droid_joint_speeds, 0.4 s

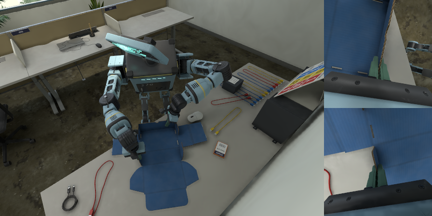R joints 124 8 -79 37 -92 95 -152, 688 -119 54, -1 12 -99, -4 99 12, 2. L joints 150 32 -117 112 -67 51 -20, 474 62 46, 4 -35 -93, -100 -3 -3, 3. Torso joints 326. Base. Camera 1103 3 912, -67 4 -74, 9 99 -4

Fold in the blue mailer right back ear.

[0.00, 0.25, -0.06, 0.66, -0.14, -0.14, 0.38, 1.00, 0.00, 0.00, 0.00, 0.00, 0.00, 0.00, 0.00, 1.00, 0.000, 0.000, 0.000, 0.000]
